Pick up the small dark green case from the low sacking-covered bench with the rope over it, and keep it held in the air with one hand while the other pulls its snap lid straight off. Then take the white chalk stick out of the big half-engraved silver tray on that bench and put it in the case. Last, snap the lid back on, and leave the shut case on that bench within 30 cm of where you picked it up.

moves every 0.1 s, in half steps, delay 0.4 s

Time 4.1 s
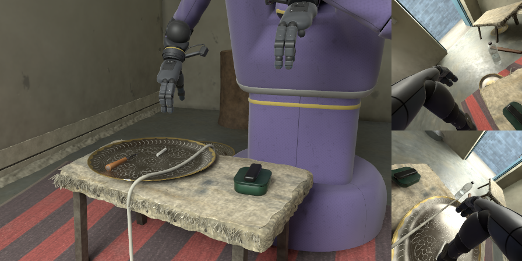C516 R488556511504599512465512407083t517489604i526592607m507592607e490506603 L551520443500600500535500594083t517514603i526405605m507405605e625509444

Lm500496496
Lt500501498i500498498m500498498
Lt500500499
R508498494500494500500i500499500m500499500 L504500501501500509500e516498495
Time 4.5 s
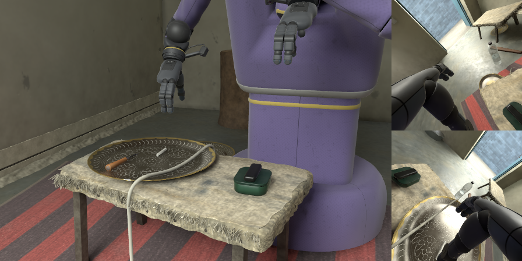C516 R488556511504599512465512407083t517489604i526592607m507592607e490506603 L551520443500600500535500593083t517530592i526389594m507389594e625509444

R516502484498486499500t500502501i500498500m500498500 L505504504503498518500e533496490
R526506473498478499500t500508502i500495501m500497501 L507506504504498525500t500497502i500503502m500502501
R533506465498470499500t500502501i500498500m500498500 L509508505506498532500t500499501i500502502m500502502
R537508460496466499500t500501500i500498500m500498500 L511510506507498536500t500496504i500504502m500502501
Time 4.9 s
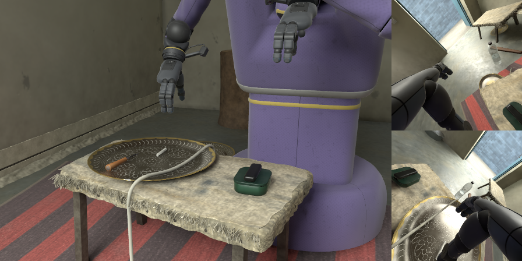C516 R489556510504599512468512406083t517489604i526591607m507591607e490507603 L551521444495600501535501594083t517530590i526387592m507387592e626508444

R537508460496464499500t500501500i500498499m500498499 L509508505507496536500t500500501i500501502m500501502e564524522
R539508460496464499500t500507501i500497500m500499500 L508510507507496536500t500496503i500504502m500502501e566522524
R538508462496466499500t500502500i500498500m500498500 L508510507507498536500t500502499i500501501m500501501
R539510460496466499500t500508501i500494500m500497500 L509510505507498536500t500497502i500504502m500502501
